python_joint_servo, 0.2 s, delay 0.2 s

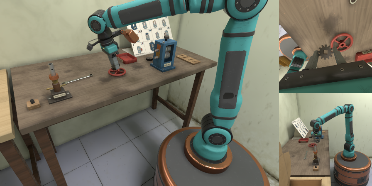R joints -64 3 104 -11 84 135, 351 498 894, 8 -26 -96, 93 36 -2, 47. Base. Camera -460 533 1257, 81 -18 -55, -18 -98 4
arm.servo_j([-1.117, 0.056, 1.816, -0.191, 1.471, 2.360])
arm.gripper.move(0.047)
base.move(0.000, 0.000, 0.000)

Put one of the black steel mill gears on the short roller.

arm.servo_j([-1.068, 0.038, 1.915, -0.599, 1.744, 2.289])
arm.gripper.move(0.037)
base.move(0.000, 0.000, 0.001)
